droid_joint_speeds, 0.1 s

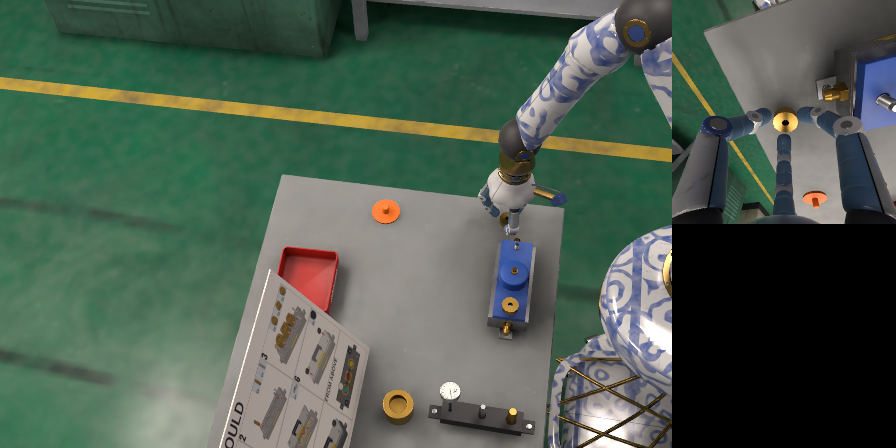R joints 49 43 26 123 -50 24 -26, 404 -166 28, 2 -1 -100, 71 71 1, 33, tips 0 -25 146, 23 13 147, -19 11 146. Torso joints 582. Base. Camera 417 793 1558, 17 -50 -85, -98 -19 -9

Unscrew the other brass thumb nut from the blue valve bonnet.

[-0.87, -0.70, -1.03, 0.56, 0.21, -1.02, 1.81, 0.70, 0.000, 0.000, 0.000, 0.000, 0.000, 0.000, 0.000, 0.000, 0.000, 0.000, 0.000, 0.000, 0.00]
